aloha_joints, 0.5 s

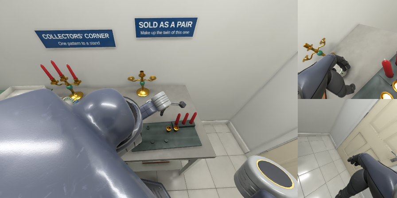R joints -26 72 86 123 -39 -103 -86, 398 -339 192, 0 0 -100, 100 0 0, 96, tips 15 -12 123, 21 106 124, 4 106 125, -13 107 122, -28 104 102. L joints 93 34 -88 123 5 -97 53, 388 367 118, 0 0 -100, -67 -74 -1, 46, tips 15 -16 124, 24 -77 125, 6 -78 125, -10 -40 66, -21 -39 60. Torso joints 622. Base. Head 55 46. Camera 79 67 664, 39 57 -72, 82 -57 0
[1.620, 0.585, -1.544, 2.145, 0.095, -1.698, 0.923, 0.48, 0.015, -0.016, 0.124, 0.024, -0.077, 0.125, 0.006, -0.078, 0.125, -0.010, -0.040, 0.066, -0.021, -0.039, 0.060, -0.460, 1.263, 1.504, 2.150, -0.683, -1.797, -1.503, 1.00, 0.015, -0.012, 0.123, 0.021, 0.106, 0.124, 0.004, 0.106, 0.125, -0.013, 0.107, 0.122, -0.028, 0.104, 0.102, 0.622, 0.000, 0.000, 0.000, 0.963, 0.804]

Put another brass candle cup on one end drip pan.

[1.550, 0.398, -1.850, 2.131, -0.248, -1.824, 1.215, 0.48, 0.015, -0.016, 0.124, 0.024, -0.078, 0.125, 0.006, -0.078, 0.125, -0.010, -0.040, 0.066, -0.021, -0.039, 0.060, -0.461, 1.262, 1.507, 2.150, -0.681, -1.796, -1.503, 1.00, 0.015, -0.012, 0.123, 0.021, 0.106, 0.124, 0.004, 0.106, 0.125, -0.013, 0.107, 0.122, -0.028, 0.104, 0.102, 0.622, 0.000, 0.000, 0.000, 0.962, 0.804]
